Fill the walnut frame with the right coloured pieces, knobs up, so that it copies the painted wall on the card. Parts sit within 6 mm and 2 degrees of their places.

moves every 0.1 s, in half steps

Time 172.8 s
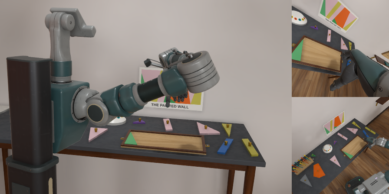C513 R532575574500600500540501592096t515488623i521606624m504606625r487607622l472604602e538526469

R497498499t503501500i500499500m500499500r500499500l500499500
Rt500513501m500485501r500490501l500490505
Rt498524502i501485503m500483501r499483503l497485507
Rt498531501i501483503m499483500r497483502l496485506
Rt500525499i500483502m500486500r497483501l497484504
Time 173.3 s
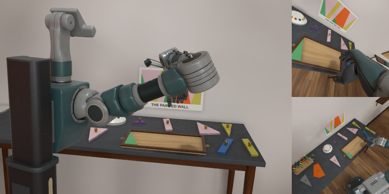C513 R532575573499600499540501592057t514516625i522590627m503587626r485588624l468587610e538526469

Rt501515499i499483500m500487500r499483499l498484503
Ri499484499m500488500r501483498l500484502
Rt500502500i500487498m500488499r502484497l503485500
Ri500491498m500490499r502484496l505486499
Rr502485495l506487498
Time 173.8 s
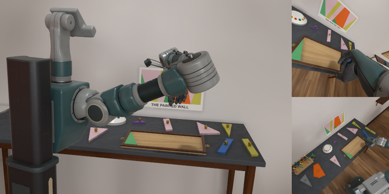C513 R532575573499600500540501592027t515526624i521568625m504568625r487561620l471562611e538526469

Ri500498500r502485494l506487497
Rr502486493l505487496
Rr502487492l505487495
Rr502488491l505488494
Rr501488490l505489493
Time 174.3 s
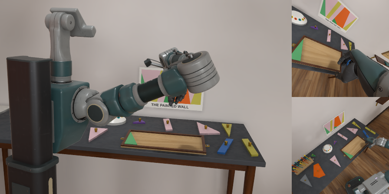C513 R532575573499600500540501592025t515526624i521567626m504566625r490540609l479543605e538526469

Rr501489489l503492494
R494498500r501490489l503495495
Rr501492489l502497496
Rr501495491l502498496
Rr501498493l503499496
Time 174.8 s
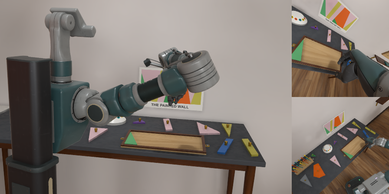C513 R531575574499600500540501592025t515526624i521567626m504566625r492526592l481532595e538526469

Rr500499494l503499496
R497498499r500500495l503499496
R497488499r500500495l503499496e501496497
R497474499r500500495l503499496e501480497
R497456499r500500495l502499496e501466497
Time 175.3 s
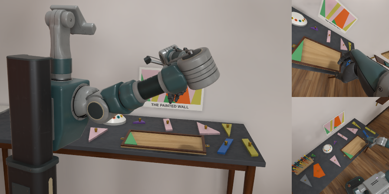C513 R531571573499600499540501592026t515526624i521567626m504566625r492526583l482530588e538523469

R496446499r500501495l502500496e501458497
R496444499r500501495l502500496e501456497
R497452499r499502496l503500496e501458497
R497456499r499502496l503500495e501460497
R497456499r499502496l502500495e501462497
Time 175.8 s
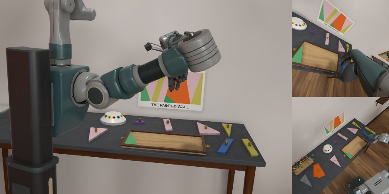C513 R531558573499600499540501592026t515526624i521567626m504566625r491528575l482529582e537511469

R498458501r500502496l502500495e504464499
R498466501r500502496l502500495e506466498
R496482499r500502496l502500495
Rr499502496l502500495
Rr499502497l502501496
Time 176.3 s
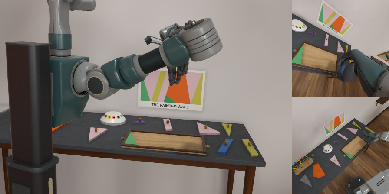C513 R531553573499600499540501592026t515526624i521567626m504566625r491531569l482529575e538503469

Rl501501496
Rl501501496
Rl501501496
R502498499l501501496
R513496500503506501500l501502496
R532496500505512503500l501502496
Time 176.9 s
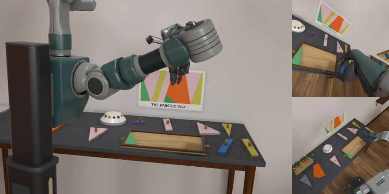C513 R533553574499600501542500591026t515526624i521567626m504566625r491533567l481531567e538504469

R552496497510518503500l501502496e514540485
R570498495511526507500l501502496e520556483
R587502494512532511500l501502496e522570484
R599512494513536513500l500502496e521578488
R607526491513540513500e521584495
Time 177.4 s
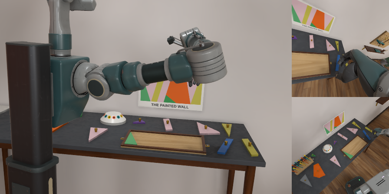C513 R553554573493599511562496578026t515526624i521567626m504566625r491533567l480534562e542518466

R611544492511544515500e523594505
R609562497508546518500e525604519
R601580504505546520500e522606535
R588594517500544519500e521602548
R571606529496542518500e516596566
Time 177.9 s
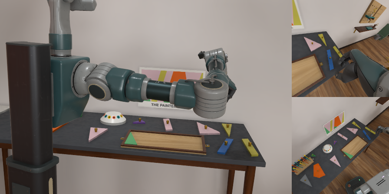C513 R582574574481596522589507545026t515526624i521567626m504566625r491533567l480534561e548545472

R552608546493538515500e513590587
R531610559487534513500e508578597
R514602571484530510500e502562605
R498586581482526504500e496548613
R487568585482522498500e489538618
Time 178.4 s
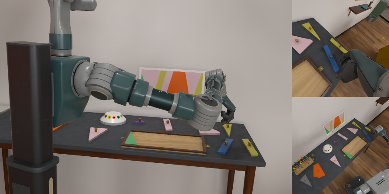C513 R587601592478596515597520517026t515526624i521567626m504566625r491533567l480534561e550563498

R478548586482518491500e485524617
R473528583483516487500e481508612
R473510577484512484500e477500607
R475496570488510483500e475494595
R476488561490510482500e476484580
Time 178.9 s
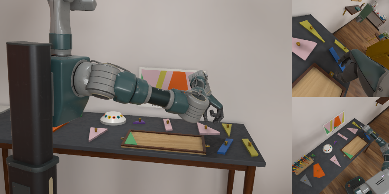C513 R582606610489599504599511504026t515526624i521567626m504566625r491533567l480534561e544566525

R479482549492508482500
R483480537495506485500
R487484525496504489500
R492488513
R496494506499500496500
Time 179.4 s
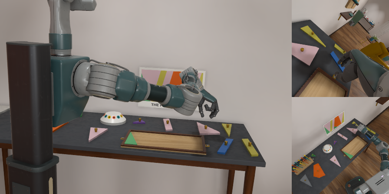C513 R579602620501600500600499499026t515526624i521567626m504566625r491533567l480534561e540563537

hold
R497498499
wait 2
B502497502
B504491505
B508483508
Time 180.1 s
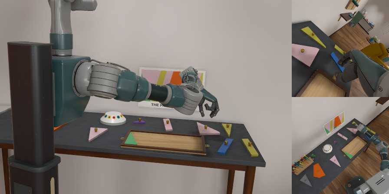C513 R581602621502600499600498500026t515526624i521567626m504566625r491533567l480534561e541563538

B512475512
B516469515
B519463518
R496498499 B521459520
B523455523
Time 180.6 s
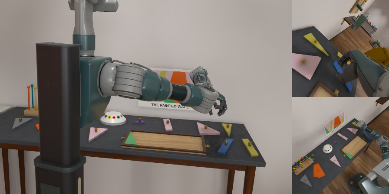C513 R594602632501600500600499506026t515526624i521567626m504566625r491533567l480534561e558563546

B524452525
B525450525
B526449525
B526449525
B525450525
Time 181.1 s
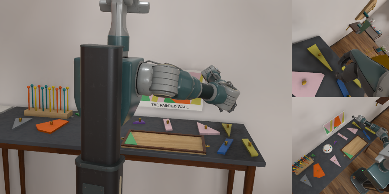C513 R611602650501600500599499515026t515526624i521567626m504566625r491533567l480534561e582563561

B524453524
B522456522
B520460520
B517466518
B514472515
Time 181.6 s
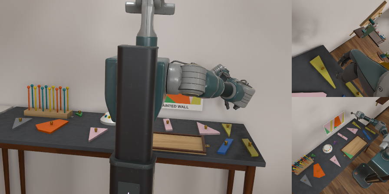C513 R622602664501600500598499522026t515526624i521567626m504566625r491533567l480534561e602563575

B510478511
B507485507
B504492504
hold
hold
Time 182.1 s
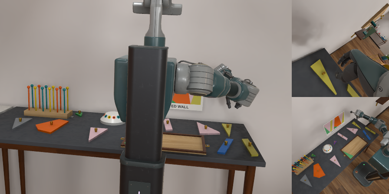C513 R625602670501600500597499524026t515526624i521567626m504566625r491533567l480534561e608563580

hold
hold
hold
hold
hold
hold
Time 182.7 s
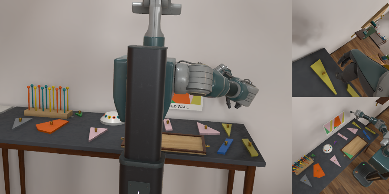C513 R625602670501600500597499524026t515526624i521567626m504566625r491533567l480534561e608563580

R496506498
R494516500
R488540507500498500500
R485562511
R481574513500498500500
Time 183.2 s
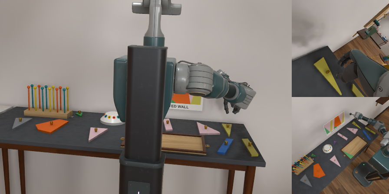C513 R623612671501600500597499525026t515526624i521567626m504566625r491533567l480534561e606566581

R483570513502498500500
R486550507
R490526503
R494508500
hold
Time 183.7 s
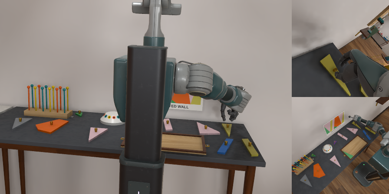C513 R621622673501600500596499526026t515526624i521567626m504566625r491533567l480534561e602571582

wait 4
R500496496
hold
hold
hold
R496510498
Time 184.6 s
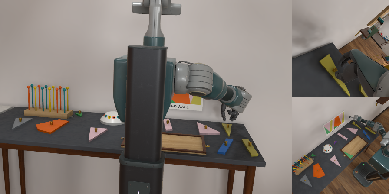C513 R621622673501600500596499526026t515526624i521567626m504566625r491533567l480534561e602571582

R496522498
R496530498498500498500
R498530498
R498526500
R498520498
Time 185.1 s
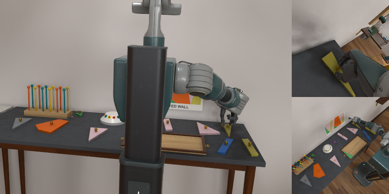C513 R621629673502600499596498526026t515526624i521567626m504566625r491533567l480534561e600573583

hold
hold
hold
Rt499505501i501497500m500496500
Ri501494499m500493498
Rt499506500i500493498m500493497
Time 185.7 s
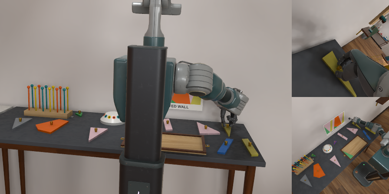C513 R621630673502600499596498526017t514530625i522563625m504561624r491533567l480534561e600574583

Rt500508499i500493498m500493497
Rt501509499i499495499m501494498
Ri500495499m501495498
Rt501509499i499495499m501494498
Rt501511497i499495498m500494496
Rt501513497m500494497
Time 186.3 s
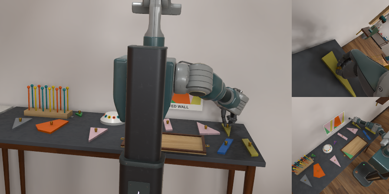C513 R621630673502600499596498526007t515536625i521557624m504557622r491533567l480534561e600574583

R498500498
Rm500494497
Rt500512497
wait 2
R498490498
R498476498
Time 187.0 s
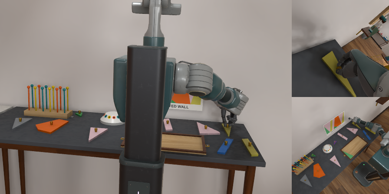C513 R621630673502600499596498526006t514536626i521558624m503557622r491533567l480534561e600574583

R500454498e512478501
R498438498
R498436496
R496448498
R498470498
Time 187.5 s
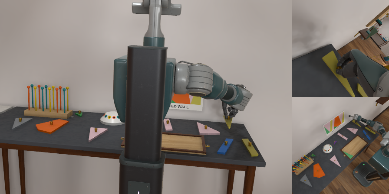C513 R621617673502600500596498526006t514536626i521558624m503557622r491533567l480534561e603569583

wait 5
R496498498
hold
hold
R498498498
hold
R498498498500498500500
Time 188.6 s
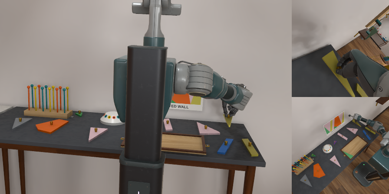C513 R621616673502600499596498526006t514536626i521558624m503557622r491533567l480534561e603568583

R496492496500496500500
R493486490500492500500
R485486479500478500500
R476492466500462500500
R465498450498444500500
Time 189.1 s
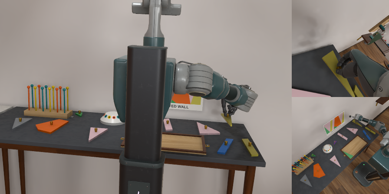C513 R619614671502600499593498538006t514536626i521558624m503557622r491533567l480534561e609569576

R456498441498430500500e562496416
R451498435498422500500e562486410
R449498433498420500500e554480412
R447500433496420500500
R447500433496420500500
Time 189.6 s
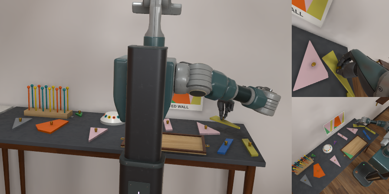C513 R608614655503600499551500586006t514536626i521558624m503557622r491533567l480534561e624566554

R447498433498420500500
R449498435498418500500
R449498435498418498500
R449500433498420498500
R449500433498420498500
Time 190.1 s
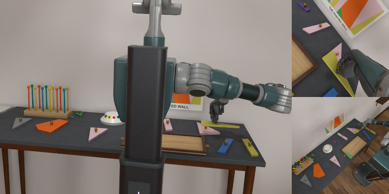C513 R593614636505600499474502596006t514536626i521558624m503557622r491533567l480534561e630559538

R449498433498420498500
R449498435500418498500
R449500433500418500500
R449500433500420500500
R449500433500420498500
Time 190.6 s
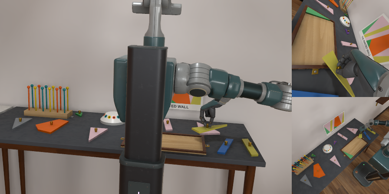C513 R581614619506600503416503555006t514536626i521558624m503557622r491533567l480534561e631556532

R449498435500418498500
R449500435500420498500e497506516
R454500441500428498500
R463502450500440498500
R474516466500456500500
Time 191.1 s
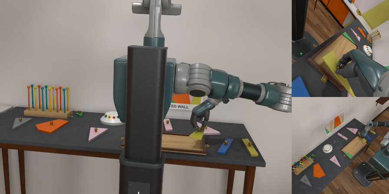C513 R569614604505600508400505492006t514536626i521558624m503557622r491533567l480534561e631558536

R483528479500474500500
R491530489500488500500
R496522496
R498510498
hold
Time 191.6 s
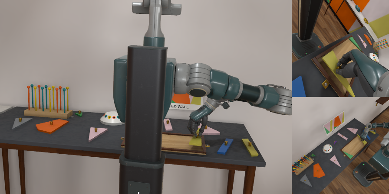C513 R567620601503600509402505479006t514536626i521558624m503557622r491533567l480534561e630560537

hold
hold
R502508498498500498500
R504516498498500494500
R504518496
R502514496500500496500
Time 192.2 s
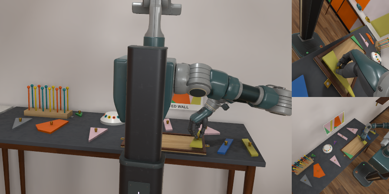C513 R568623601506600508402507479006t514536626i521558624m503557622r491533567l480534561e629561538

R500516496
R498518498
R496514494
R495506492
R498502494496500500500
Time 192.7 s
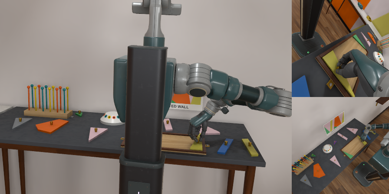C513 R568627600506600507403508479006t514536626i521558624m503557622r491533567l480534561e629562537

R498502500492500501500
R500504502490500501500
R502504502492500501500
R502502500
R502500502
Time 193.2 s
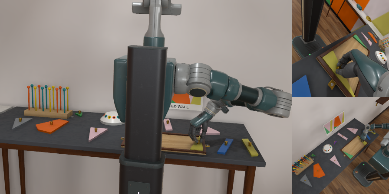C513 R568628600506600501402506479006t514536626i521558624m503557622r491533567l480534561e628564540

R502500500
R500502500
hold
hold
hold
Rt503495500i499503500m500503500
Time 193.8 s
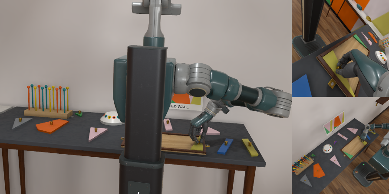C513 R569628600506600501402506479006t514536626i521558624m503557622r491533567l480534561e628564540

Rt506497500m501503500
Rt508497500i499503500m501503500
Rt502494500i499503500m501503500
Rt496493500i499503500m500503500
Rt494492500i500503500m499503499
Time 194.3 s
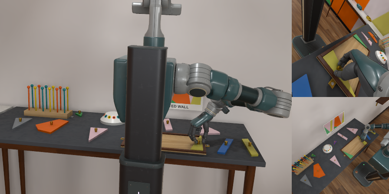C513 R569628600506600501402506479018t519529626i519563624m504562622r491533567l480534561e628564540

Ri501503500m499504501
Rt498498499i502504501m500504502
Rt499501499i501502501m501501502
Rm501500501
Rm500500501
hold
Ri500500501m500500501
R498490498
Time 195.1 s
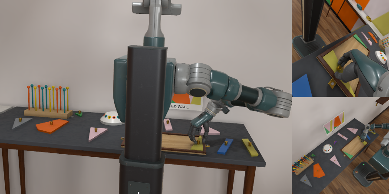C513 R569628600506600501402506479026t515526625i521567625m504566625r491533567l480534561e628564540

R498478498500502500500
R498460504500506500500
R501450512500514500500
R506462526500530500500
R511480539500546502500
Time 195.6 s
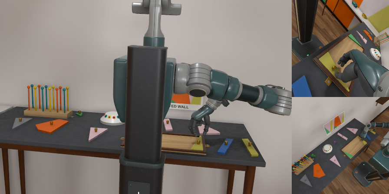C513 R570620603506600500401506490026t515526625i521567626m504566625r491533567l480534561e629561539

R516494555500560502500
R518498563500572502500e504490494
R519498567500578502500e504490494
R519498569502580502500e500494502
R519498571502578502500
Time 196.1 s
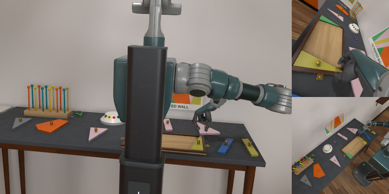C513 R575619619503600497414504551026t515526625i521567626m504566625r491533567l480534561e630560538

R519498571504578502500
R519498569504580500500
R519500569504580500500
R519498569504580500500
R519498569504580500500
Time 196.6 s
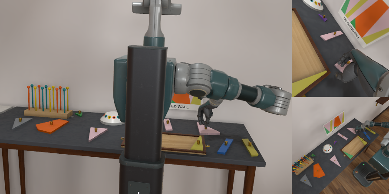C513 R580619636500600497462503592026t515526625i521567626m504566625r491533567l480534561e628563544

R517498569504580500500
R517498571504580498500
R519498569504578498500
R519500565504574498500
R514502553502564498500
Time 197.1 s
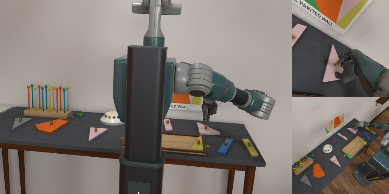C513 R585619655499600500532500595026t515526625i521567626m504566625r491533567l480534561e618572560

R509508539502550498500e462514555
R506514524502530496500
R503514512500514496500
R498510502500506498500
R498504498
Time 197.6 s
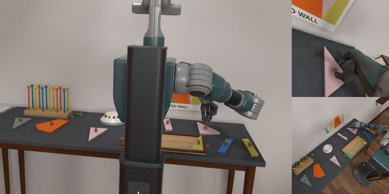C513 R588622663501600500560499580026t515526625i521567626m504566625r491533567l480534561e612575569

hold
hold
R498510498
R498522498
R498530498
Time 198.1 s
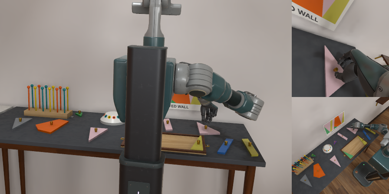C513 R588624663501600501560499580026t515526625i521567626m504566625r491533567l480534561e612576568

R498528500500500500500
R498524500
R498518498
R500508498500500500500
R500502498
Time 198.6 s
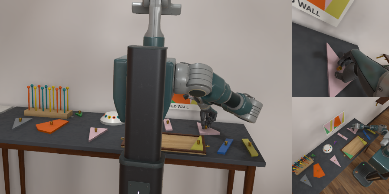C513 R588631663501600500560499580026t515526625i521567626m504566625r491533567l480534561e611578568

hold
R498498498
Rt500508500i500497501m500497501
Rt499507500i501493498m500493497
Rt499507500i501493498m500493497
Rt501508499i500493498m500493497
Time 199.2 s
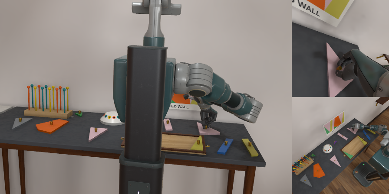C513 R588631663501600500560499580012t514533625i522561624m504560623r491533567l480534561e611578568

Rt501507499i500495499m500495498
Rt502510498i500495498m500494497
Rt501511498i500494498m500494497
Rt501512497i499494498
Rt500513496
